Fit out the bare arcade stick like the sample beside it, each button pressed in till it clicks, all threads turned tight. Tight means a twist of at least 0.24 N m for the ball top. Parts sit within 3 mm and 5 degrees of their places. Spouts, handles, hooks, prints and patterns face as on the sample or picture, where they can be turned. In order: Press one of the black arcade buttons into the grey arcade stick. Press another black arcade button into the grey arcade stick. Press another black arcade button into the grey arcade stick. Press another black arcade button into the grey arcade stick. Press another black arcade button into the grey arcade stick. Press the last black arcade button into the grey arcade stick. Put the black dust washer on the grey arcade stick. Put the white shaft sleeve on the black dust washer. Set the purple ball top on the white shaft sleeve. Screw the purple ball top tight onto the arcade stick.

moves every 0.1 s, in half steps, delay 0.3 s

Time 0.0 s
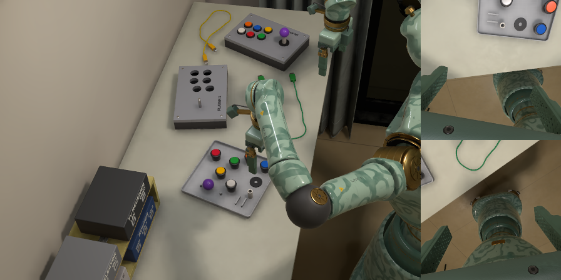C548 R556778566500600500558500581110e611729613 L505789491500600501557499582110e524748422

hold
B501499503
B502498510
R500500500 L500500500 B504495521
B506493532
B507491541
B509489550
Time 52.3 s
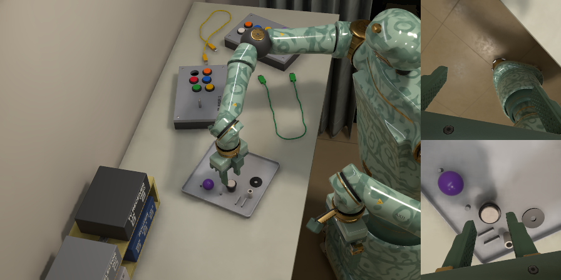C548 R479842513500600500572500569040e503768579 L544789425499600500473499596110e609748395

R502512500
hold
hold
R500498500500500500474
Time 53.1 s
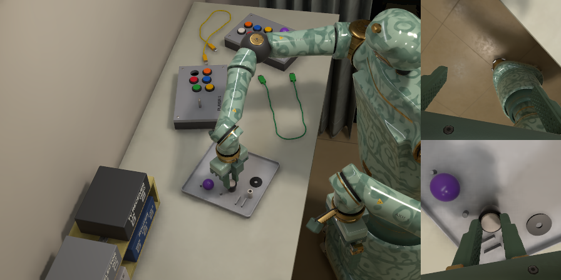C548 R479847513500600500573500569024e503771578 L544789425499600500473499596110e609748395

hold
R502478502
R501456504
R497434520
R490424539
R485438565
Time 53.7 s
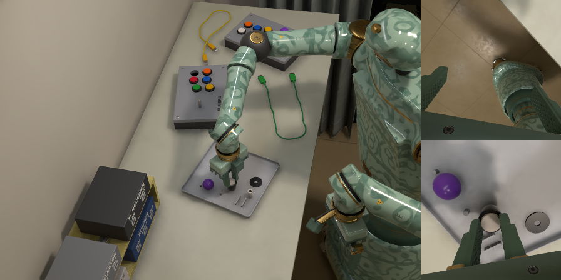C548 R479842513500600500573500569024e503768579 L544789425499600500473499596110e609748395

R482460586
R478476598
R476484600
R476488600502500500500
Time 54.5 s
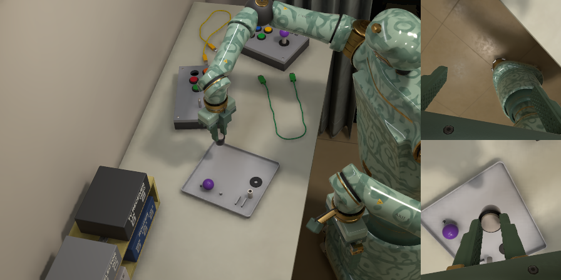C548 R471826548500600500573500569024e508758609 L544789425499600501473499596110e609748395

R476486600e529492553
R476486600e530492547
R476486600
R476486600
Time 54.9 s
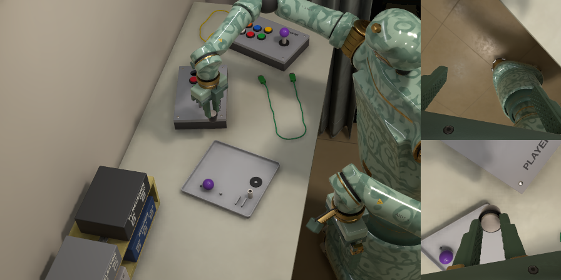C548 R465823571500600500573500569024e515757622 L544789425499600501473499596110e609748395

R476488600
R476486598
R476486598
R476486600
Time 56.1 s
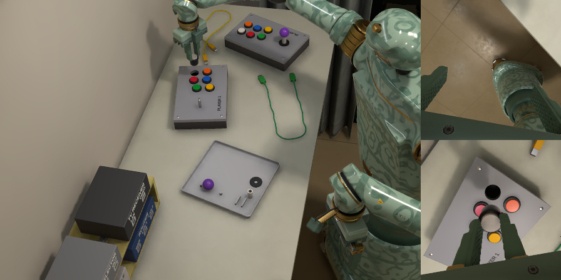C548 R451822631501600500573499569024e523761635 L544789425499600500473499596110e609748395

hold
hold
R502500500
hold
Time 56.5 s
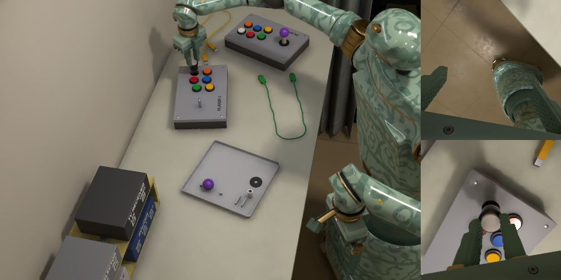C548 R450830634501600500573499569024e521765634 L544789425499600500473499596110e609748395

R500506500
R500518500
R502526498
R502526498
R502526500
R500524500
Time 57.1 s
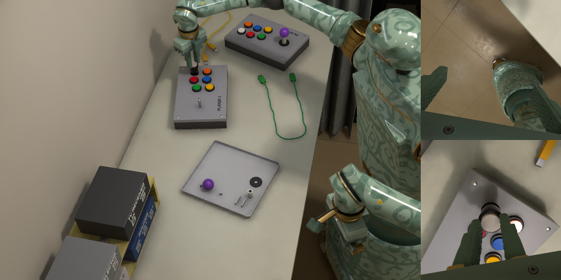C548 R450834634501600500573499569024e521767634 L544789425499600500473499596110e609748395

R500522500
R500520500
R500518500
R500520500
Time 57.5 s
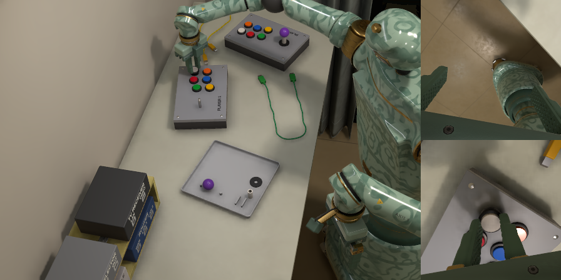C548 R450840634501600500573499569024e521769634 L544789425499600500473499596110e609748395

R500522500
hold
hold
R502512502
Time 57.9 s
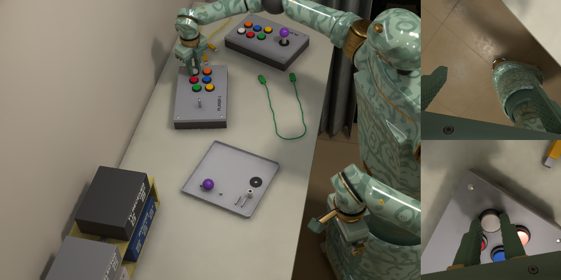C548 R450840634500600501573499569024e520770634 L545789425499600501473499596110e609748395

R502504502500500500510
R502502500500500500509
R500500500
hold
R500494500
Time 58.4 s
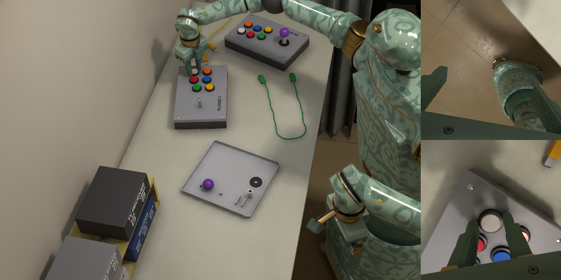C548 R450841634500600501573499569034e521770634 L544789425499600500473499596110e609748395

R502476500
R505454497
R511434477
R523428453
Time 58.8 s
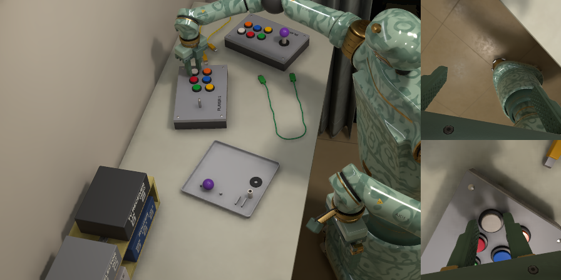C548 R450839634500600501573499569033e521769635 L544789425499600500473499596110e609748395

R532452428e520466515
R541484411
R544502401
R542508399498500498520
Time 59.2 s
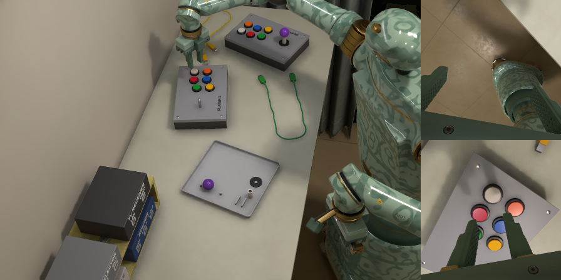C548 R454826624500600501573500569033e525762637 L544789425499600500473499596110e609748395

R542508399
R544508399
R544508399
R544510399
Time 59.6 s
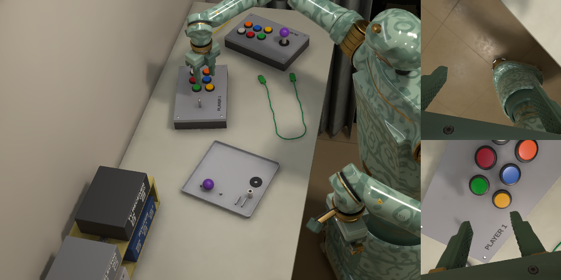C548 R463827602500600501573499569053e525761637 L544789425499600500473499596110e609748395

R544510399
R545508397
R545510397e468490453
R542510399
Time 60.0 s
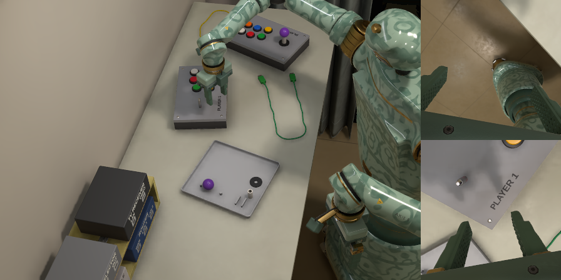C548 R472829580500600501573499569053e521760632 L544789425499600500473499596110e609748395

R542508399
R544508399
R544508399
R544508399
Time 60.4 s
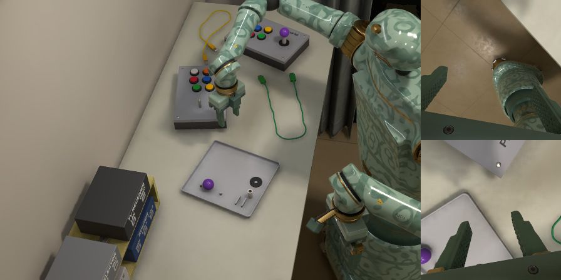C548 R482831558500600501573499569053e513759620 L544789425499600500473499596110e609748395

R542508401
R542510403
R539524409
R533538420
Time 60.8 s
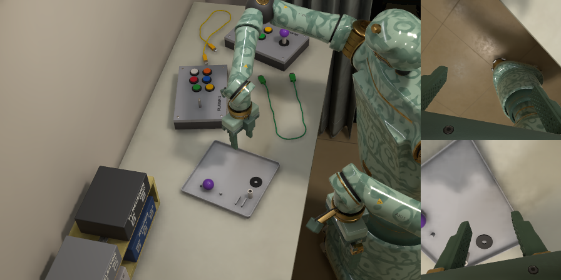C548 R491832536500600501573500569053e506759603 L544789425499600500473499596110e609748395

R521544448
R509540479
R503524496
hold
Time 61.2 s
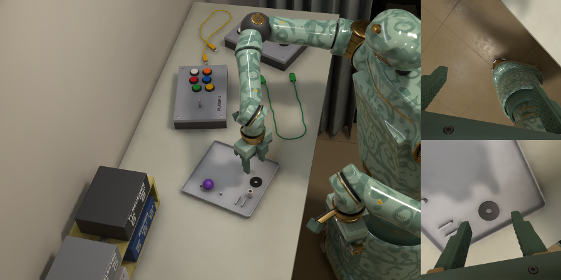C548 R498840519500600501573499569053e503764588 L544789425499600500473499596110e609748395

hold
hold
R500514502
R500530502
R500538500
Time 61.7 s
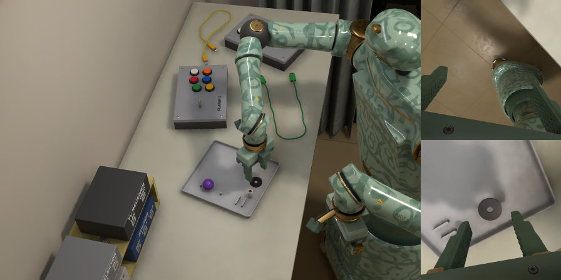C548 R498843518500600500573500569053e503766587 L544789425499600500473499596110e609748395

R500536500
R500530500
R500522500
hold
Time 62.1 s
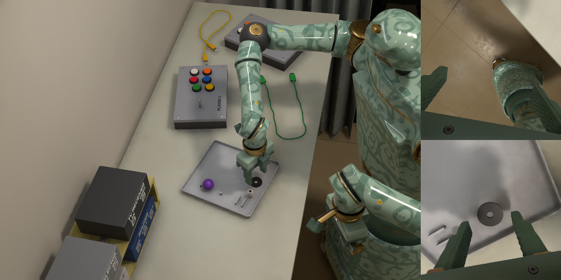C548 R498848518500600500573500569053e503769586 L544789425499600500473499596110e609748395

R500502500
hold
R502498500500498500474
hold
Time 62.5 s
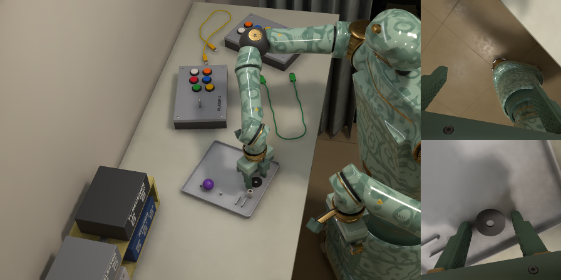C548 R498853518500600500573500569053e502773586 L544789425499600500473499596110e609748395

hold
R500500500
hold
hold
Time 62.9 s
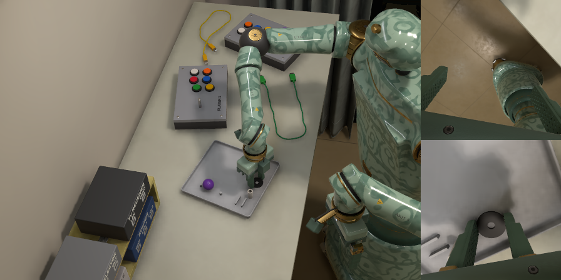C548 R498853518500600500572500569035e502772586 L544789425499600500473499596110e609748395

R500476502
R497454510
R483448536
R465450564
R452460582
R449468588
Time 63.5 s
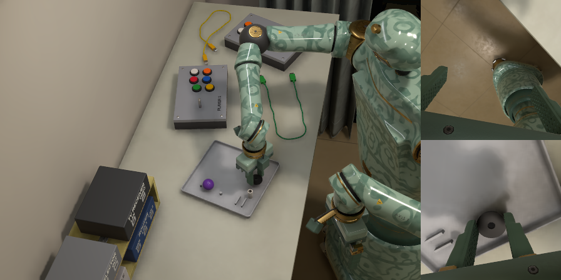C548 R497847520500600500572500569035e503768590 L544789425499600500473499596110e609748395

R449472592
R447472591
R447472591
R447472591
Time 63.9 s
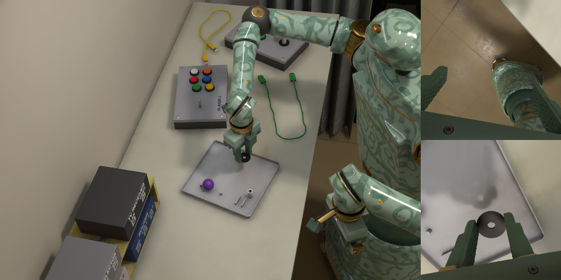C548 R488840535500600499572500569035e505764603 L544789425499600501473499596110e609748395

R447472591
R447472591
R447474591502502502500
R447472589
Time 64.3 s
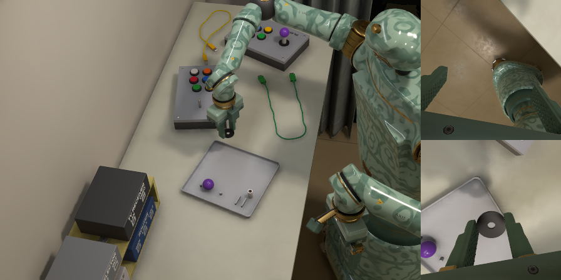C548 R475833558501600499572500569035e512760619 L544789425499600501473499596110e609748395

R447474589
R450478584
R463494563
R476506539
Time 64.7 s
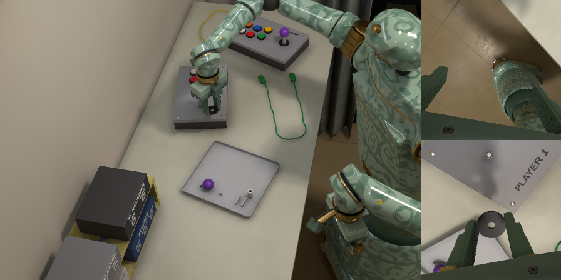C548 R463827579500600500573500569035e517759626 L544789425499600500473499596110e609748395

R489506519
hold
hold
hold
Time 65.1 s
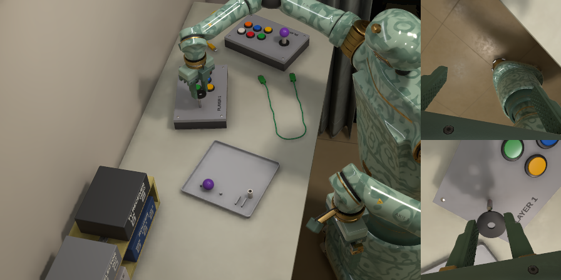C548 R456826591500600500573500569035e517760627 L544789425499600500473499596110e609748395

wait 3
R500500498
hold
hold
R502498500
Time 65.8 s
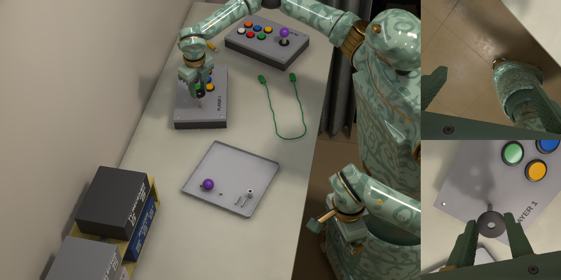C548 R456826591500600500573500569035e517760627 L544789425499600500473499596110e609748395

hold
R500506502
R497522504
R495528503
R498524502
R500520500
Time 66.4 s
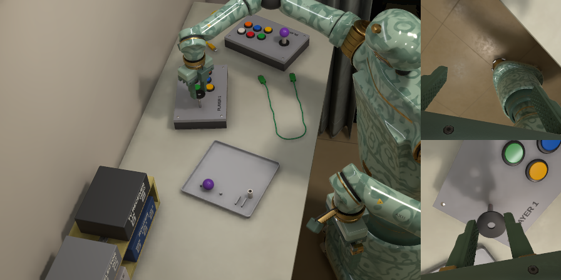C548 R455829591500600500573500569035e517761627 L544789425499600500473499596110e609748395

R502518500
R500522500
R500526500
R500530500
